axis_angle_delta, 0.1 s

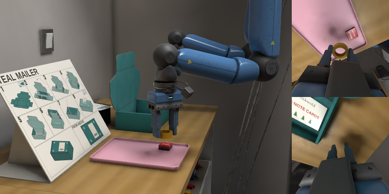R 438 -138 107, 17 -1 -98, 63 -77 12, 26. L 326 373 76, -1 1 -100, -68 -73 0, 47. Camera 84 1412 401, 27 -94 -20, -96 -28 0

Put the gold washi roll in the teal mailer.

right position: 0.0 -0.1 0.0
left position: 2.7 -5.7 1.4; rotation: 0.00 0.00 -1.00 9.5; gripper: 4.4
